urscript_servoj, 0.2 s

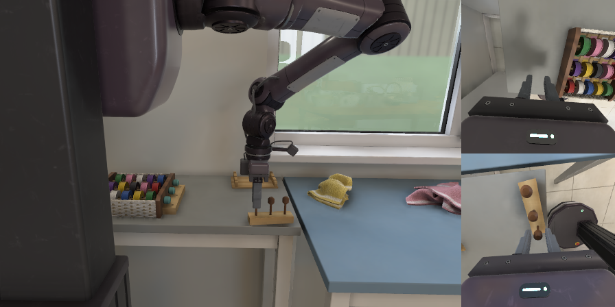R joints 79 72 -117 119 -58 -20 43, 321 -300 62, 0 0 -100, -100 1 0, 29. L joints 104 49 -126 105 -63 2 -37, 453 254 147, 0 0 -100, -1 -100 0, 24. Torso joints 800. Camera -468 -228 411, 96 0 -27, 0 -100 1
servoj([1.3867, 1.2547, -2.0395, 2.0747, -1.0121, -0.3469, 0.7467]) # right
rq_move(188) # right
servoj([1.8116, 0.8626, -2.1956, 1.8335, -1.1049, 0.0381, -0.6486]) # left
rq_move(198) # left
set_torso([0.800])

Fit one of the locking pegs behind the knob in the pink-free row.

servoj([1.3865, 1.2526, -2.0370, 2.0759, -1.0144, -0.3461, 0.7502]) # right
